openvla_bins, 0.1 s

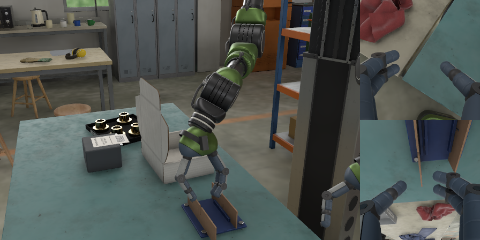R 56 166 843, 13 99 4, 94 -13 31, 39, tips 0 -29 145, 12 27 146, -12 27 146. L 330 216 724, -49 85 -20, -73 -28 63, 62, tips 0 40 145, 12 -39 147, -12 -39 147. Base. Camera 562, -1 -93 -36

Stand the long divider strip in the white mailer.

128 136 132 128 128 128 60 128 129 128 128 128 128 128 128 128 128 128 128 128 128 128 126 128 128 128 128 128 128 128 128 128 128 128 128
